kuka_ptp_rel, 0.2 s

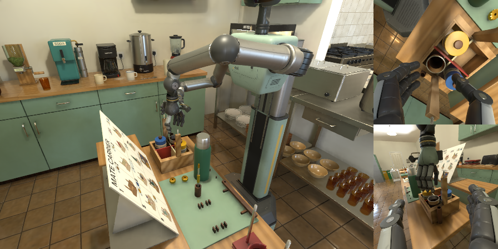R joints -21 36 13 111 -53 28 115, 448 -199 188, 50 87 -3, 87 -50 -1, 126, tips 0 -75 145, 23 74 147, 0 74 147, -23 74 147. L joints 103 0 -115 84 -66 17 31, 515 -47 166, -2 -2 -100, 81 59 -3, 65, tips 0 43 145, 23 -40 146, 0 -40 147, -23 -40 147. Torso joints 773. Base. Camera 851 810 682, -38 -79 -48, -90 43 0

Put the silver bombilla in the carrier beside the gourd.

R: PTP_REL {A1 0.04, A2 -0.01, A3 -0.04, A4 0.00, A5 0.00, A6 -0.05, A7 0.02}
L: PTP_REL {A1 3.90, A2 2.84, A3 3.13, A4 2.79, A5 -2.94, A6 2.50, A7 0.78}
L: GRIP(64.5)
